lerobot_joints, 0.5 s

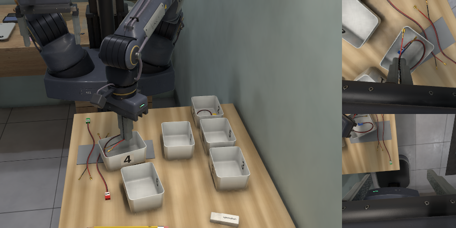R joints -24 19 4 80 -19 91 29, 435 -120 292, 0 0 -100, 0 -100 0, 110. L joints -17 53 7 66 -26 71 -12, 570 44 87, 0 0 -100, -70 -72 0, 3. Torso joints 444. Camera 1345 49 659, -82 11 -55, 13 99 1
{"right_j1.pos": -24.0, "right_j2.pos": 18.8, "right_j3.pos": 3.5, "right_j4.pos": 79.8, "right_j5.pos": -18.8, "right_j6.pos": 91.0, "right_j7.pos": 28.8, "right_grip.pos": 100, "left_j1.pos": -16.7, "left_j2.pos": 52.7, "left_j3.pos": 6.8, "left_j4.pos": 66.2, "left_j5.pos": -25.7, "left_j6.pos": 70.9, "left_j7.pos": -12.4, "left_grip.pos": 2, "t1.pos": 443.9}

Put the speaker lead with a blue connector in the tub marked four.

{"right_j1.pos": -24.0, "right_j2.pos": 18.8, "right_j3.pos": 3.5, "right_j4.pos": 79.8, "right_j5.pos": -18.9, "right_j6.pos": 91.0, "right_j7.pos": 28.8, "right_grip.pos": 100, "left_j1.pos": -12.0, "left_j2.pos": 55.5, "left_j3.pos": 11.5, "left_j4.pos": 69.9, "left_j5.pos": -31.5, "left_j6.pos": 66.0, "left_j7.pos": -38.7, "left_grip.pos": 5, "t1.pos": 444.0}
